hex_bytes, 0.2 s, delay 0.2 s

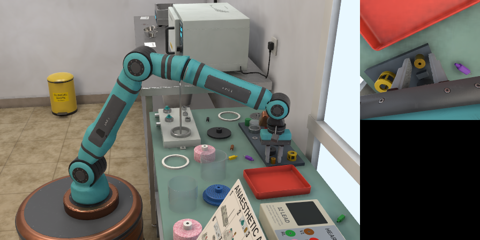R 357 817 1428, 0 100 0, -100 0 3, 35. Base. Camera 849, 0 41 91, 100 1 0

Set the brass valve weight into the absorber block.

7FC8028077FD7FA81CD95800800800
